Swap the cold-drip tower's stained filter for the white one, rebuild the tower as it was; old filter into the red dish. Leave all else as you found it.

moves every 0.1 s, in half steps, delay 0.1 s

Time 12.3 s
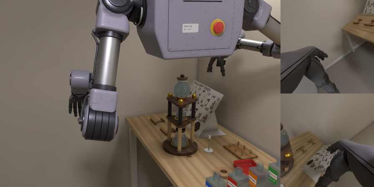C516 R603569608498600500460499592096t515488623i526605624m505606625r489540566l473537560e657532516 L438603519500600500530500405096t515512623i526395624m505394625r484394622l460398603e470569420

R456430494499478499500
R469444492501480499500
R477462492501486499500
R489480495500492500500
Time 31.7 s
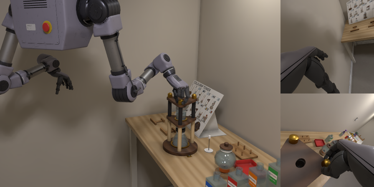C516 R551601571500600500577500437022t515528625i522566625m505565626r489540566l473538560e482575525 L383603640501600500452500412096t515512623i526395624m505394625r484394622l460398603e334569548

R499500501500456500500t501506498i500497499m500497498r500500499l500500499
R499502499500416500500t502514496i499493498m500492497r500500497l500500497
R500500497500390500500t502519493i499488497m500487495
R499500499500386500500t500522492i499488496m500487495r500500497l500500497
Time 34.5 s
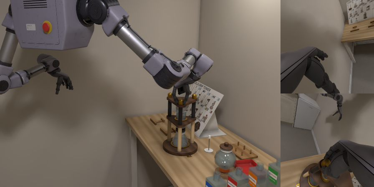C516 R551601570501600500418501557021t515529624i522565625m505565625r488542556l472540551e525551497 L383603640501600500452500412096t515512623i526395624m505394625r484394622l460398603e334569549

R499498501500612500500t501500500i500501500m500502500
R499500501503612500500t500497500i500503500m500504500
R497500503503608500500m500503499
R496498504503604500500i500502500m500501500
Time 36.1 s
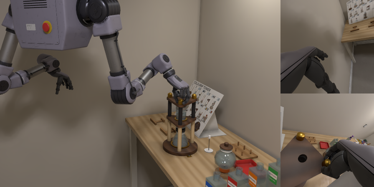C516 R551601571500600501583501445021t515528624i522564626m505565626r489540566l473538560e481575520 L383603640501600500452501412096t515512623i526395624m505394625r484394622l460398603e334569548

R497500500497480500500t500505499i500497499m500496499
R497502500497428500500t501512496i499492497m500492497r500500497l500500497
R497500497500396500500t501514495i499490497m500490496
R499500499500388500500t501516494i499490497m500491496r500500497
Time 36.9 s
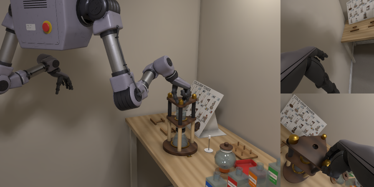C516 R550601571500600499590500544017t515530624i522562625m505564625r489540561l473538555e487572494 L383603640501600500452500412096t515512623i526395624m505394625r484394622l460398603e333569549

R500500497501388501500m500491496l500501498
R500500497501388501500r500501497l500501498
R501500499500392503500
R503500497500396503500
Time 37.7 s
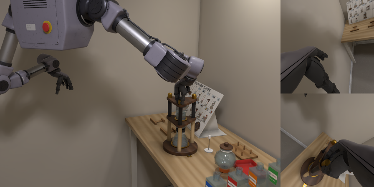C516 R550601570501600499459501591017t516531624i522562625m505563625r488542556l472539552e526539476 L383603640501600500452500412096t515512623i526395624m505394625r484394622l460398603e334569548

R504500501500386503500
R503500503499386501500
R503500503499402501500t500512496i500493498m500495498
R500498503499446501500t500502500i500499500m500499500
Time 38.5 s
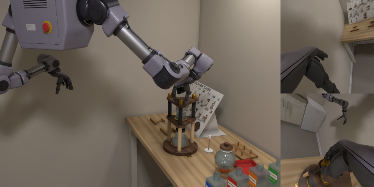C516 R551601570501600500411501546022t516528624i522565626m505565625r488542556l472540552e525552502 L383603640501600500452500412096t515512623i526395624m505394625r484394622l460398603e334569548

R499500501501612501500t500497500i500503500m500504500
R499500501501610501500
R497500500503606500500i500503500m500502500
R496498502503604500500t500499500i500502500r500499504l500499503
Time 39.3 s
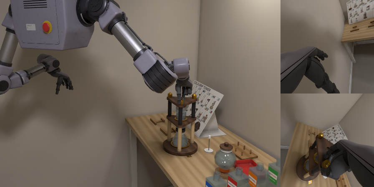C516 R550600571499600500540501592029t516525624i522569625m505569625r489541561l473538556e515547471 L383603640501600500452500412096t515512623i526395624m505394625r484394622l460398603e334569548

R503500503500616497500
R500500503500618497500
R501500501499616499500t500501500i500498500m500499500r500500501
R500500503497614500500t500504500i500495500m500496500
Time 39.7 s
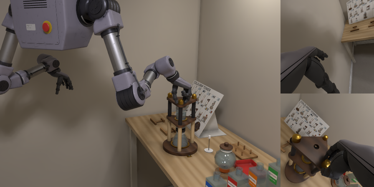C516 R550601571500600501594500534030t515524624i522569625m505570625r489540565l473537559e490570490 L383603640501600500452500412096t515512623i526395624m505394625r484394622l460398603e334569548

R501500501497614500500i499495500
R499500501497614500500t500504500i499495500m500496500
R500500500497608500500t500504500m500496500
R501498501499578499500i500499499m500501500
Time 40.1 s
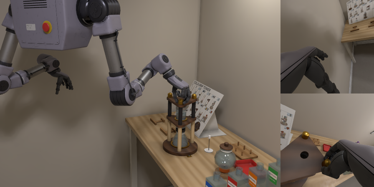C516 R551601571500600501590501457021t515529624i522564626m505566625r489540566l473537559e481576516 L383603640501600500452500412096t515512623i526395624m505394625r484394622l460398603e334569548

Ri500497499m500498499
R496500499497508500500t501510497i499493498m500493497r500500498l500501498
Rt502518494i499488497m500489496r500500497l500500497
Rt502520493i499487496m500489496
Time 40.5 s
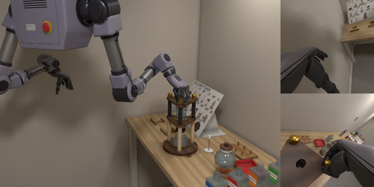C516 R551600571500600500577500436019t515531624i522564625m505566625r489540565l473538558e483575525 L383603640501600500452500412096t515512623i526395624m505394625r484394622l460398603e334569548

R499500499500494500500m500489496r500500497l500500498
R499500499500460500500r500500497l500500498
R497500500499418501500l500500498
R496500499499392501500r500500497l500500498
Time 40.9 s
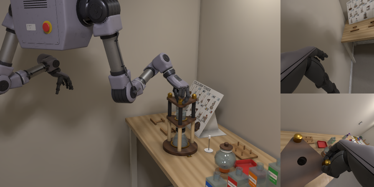C516 R551601572500600500587500451017t516532624i522562625m505565625r489540561l473538555e482575523 L383603640501600500452500412096t515512623i526395624m505394625r484394622l460398603e334569548

R497500497500386500500
R497500497500384500500r500501497l500501498
R498500496500386500500
R498500496501384501500
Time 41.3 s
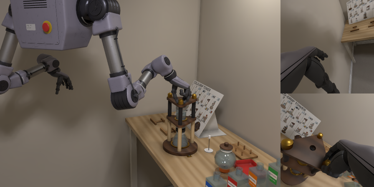C516 R550601571500600499596500528016t517531624i522561625m505564625r488541558l473538553e483574500 L383603640501600500452500412096t515512623i526395624m505394625r484394622l460398603e333569549

R498500496501384501500t500520493i499490497r500501499l500501498
R500500497501384501500
R501500496501384501500
R503500497501390501500t499520493r500501499l500501499
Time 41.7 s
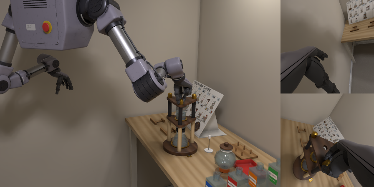C516 R550601571500600499546500589016t517531624i522561625m505564625r488542557l472539551e506556475 L383603640501600500452500412096t515512623i526395624m505394625r484394622l460398603e333569549

R506502497500392503500
R506502497499398501500
R507500498500398500500
R506500500501394501500
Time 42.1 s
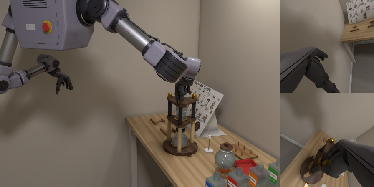C516 R550601570500600499473501596016t516531624i522561625m505564625r488543556l472540550e525539474 L383603640501600500452500412096t515512623i526395624m505394625r484394622l460398603e334569548

R507500501501388501500
R506500503501388501500
R504500504500384500500
R503500506500410500500t499510497i500495498m500495498
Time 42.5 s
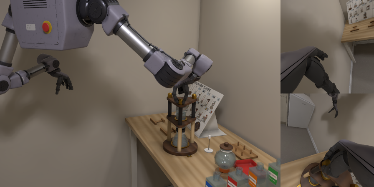C516 R550601570500600500413500550016t516532624i522561625m505564625r488543556l472540550e526548492 L383603640501600500452500412096t515512623i526395624m505394625r484394622l460398603e334569548

R503498506499452501500t500499500i500499500m500499500
R500500506499510501500i500501500m500501500
R499500504500566500500
R500500500500600500500t499501500m500501500
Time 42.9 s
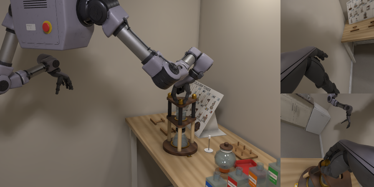C516 R551601570500600500405500532021t517529624i522564626m505565625r488543556l472540550e524553505 L383603640501600500452500412096t515512623i526395624m505394625r484394622l460398603e334569548

R499500499500612500500t499500500i500500499m500502500
R499500501501612499500t500497500i500503500m500505500
R499498501501608499500i500503500
R497498503503606500500i500503500m500502500
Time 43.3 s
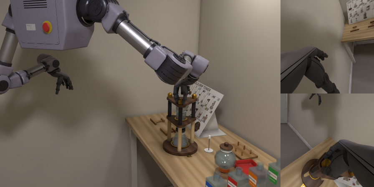C516 R551601570501600498455502589025t516527624i522566625m505569625r488543556l472540550e527543482 L383603640501600500452500412096t515512623i526395624m505394625r484394622l460398603e333569549

R496498504504602498500i500501500m500499500
R496500504504604498500i500502500r500499504l500499503
R497500503503608500500t499499500r500499505l500499504
R500500503501610499500r500499505l500499505
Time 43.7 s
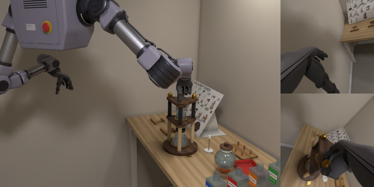C516 R550600570499600499526501596028t516526624i522569626m505569625r488542558l472539552e519543471 L383603640501600500452500412096t515512623i526395624m505394625r484394622l460398603e334569548

R502500504500612497500t499499500m500501500r500499505l500499505
R500500503500616497500r500499505l500499504
R500500503499616499500r500499504l500499503
R501498501499614499500t500501500i500497499m500499500l500499502
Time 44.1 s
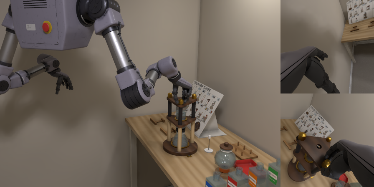C516 R550601571499600501587500549029t515525624i522569626m505569625r489541565l473538558e494567484 L383603640501600500452500412096t515512623i526395624m505394625r484394622l460398603e334569548

R501500501499614499500t500504500i499494499m500496500
R499500501497614500500i500495500
R500500503497614500500t500504500m500496500
R501498501497604500500t500504500i500501500m500496500
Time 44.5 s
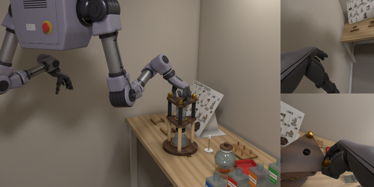C516 R550600571499600501596501472022t515528624i522565625m505566625r489540566l473537559e481576511 L383603640501600500452501412096t515512623i526395624m505394625r484394622l460398603e334569548

R500498500497568500500m500501500
R497500500497518500500t501507498i500496499m500496498r500500499l500500499
R497500500497458500500t502515495i499491498m500492497r500500497l500500498
R499500499499412499500t502517494i499490497m500490496l500500497
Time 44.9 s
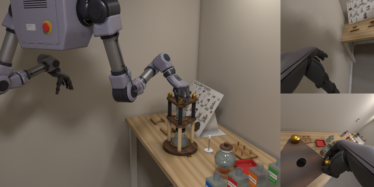C516 R551600572500600501581500441019t516531624i522565625m505566625r489540565l473537559e482575524 L383603640501600500452500412096t515512623i526395624m505394625r484394622l460398603e334569548

R499500499500390500500t501513496i499492498m500491497r500500497
R499500499500386500500t500515495i499492498m500491497r500500497l500500498
R500500497500386500500t500518494i499491498l500500498
R500500497500384500500t501520493i499491497m500491496r500500497l500500498
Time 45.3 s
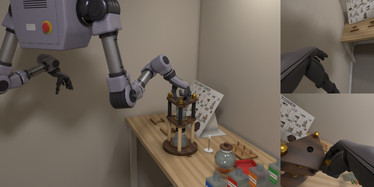C516 R550600571500600499599500513017t516531624i522562625m505565625r489540561l473537556e482575506 L383603640501600500452500412096t515512623i526395624m505394625r484394622l460398603e334569549

R500500497501386501500t501520493l500500498
R500500497501388501500r500501497l500501498
R500500497501388501500
R501500499501386501500
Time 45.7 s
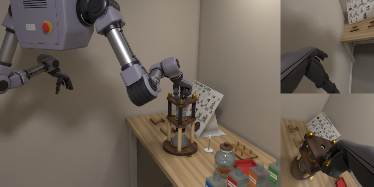C516 R550601571501600499559500580017t516531624i522562625m505564624r488541558l473538553e501562478 L383603640501600500452500412096t515512623i526395624m505394625r484394622l460398603e333569549

R503500497501390501500m500491497r500501498l500501499
R506500497500396503500
R507500498500398503500
R506500500501398501500t500520493r500501500l500501499
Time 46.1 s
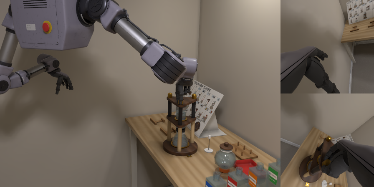C516 R550601570500600499487501599017t516531624i522562624m505564624r488542556l473539552e523540472 L383603640501600500452500412096t515512623i526395624m505394625r484394622l460398603e334569548

R506498500501394501500
R504498501501388501500
R504500504499386501500
R504500504499386501500t499517494i499492498m500492497
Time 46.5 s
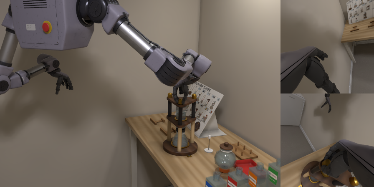C516 R550600570501600501422500563017t517532624i522562624m505564625r488543556l472540551e527545487 L383603640501600500452500412096t515512623i526395624m505394625r484394622l460398603e334569548

R503498506499416501500t499508498i500497499m500496499
Rt500499500i500500499m500499500
R499498504499524499500i500501500m500501500
R499500504499576499500
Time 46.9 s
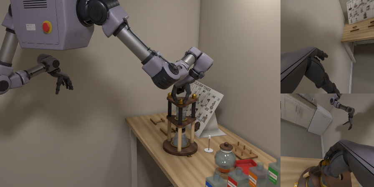C516 R551600570500600501403500523020t517530624i522564624m505565625r488543556l472540551e524553507 L383603640501600500452500412096t515512623i526395624m505394625r484394622l460398603e334569548

R500500500500604500500t499501500m500502500
R499500499501614501500t500499500i500501500m500502500
R497498500501612501500t500498500i500502500m500503500
R499498501503606500500i500502499m500502500
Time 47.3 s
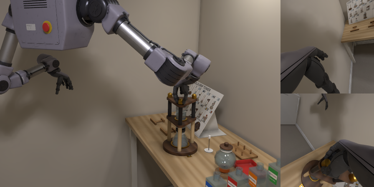C516 R551600570501600499443501582023t516528624i522566625m505567625r488543556l472540551e527545486 L383603640501600500452500412096t515512623i526395624m505394625r484394622l460398603e333569549

R497500503503602500500m500501500
R494500503503602500500t500498500i500501500r500498504l500499504
R496500504503604500500t499498500i500502501m500501500r500499505
R499498504501608499500r500499505l500499505
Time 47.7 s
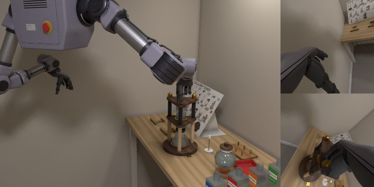C516 R550600571500600499511501599027t516526624i522568625m505568625r488542558l473539553e522540471 L383603640501600500452500412096t515512623i526395624m505394625r484394622l460398603e334569549

R500500503501614499500r500499505l500499504
R503500503501614499500r500499505l500499504
R503500500500616497500r500499504
R503500500499616499500
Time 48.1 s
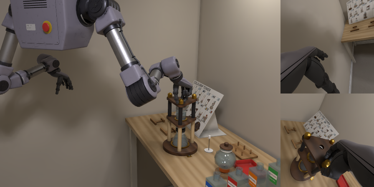C516 R550600571499600501578500562029t515525624i522569625m505569625r489541565l473538559e500562479 L383603640501600500452500412096t515512623i526395624m505394625r484394622l460398603e334569548

R499502501497616500500t500502500i500498500m500498500
R500502503497614500500t500504500i500495500m500496500
R500500503497616500500m500496500
R501500501497616500500t500504500i500495500m500496500
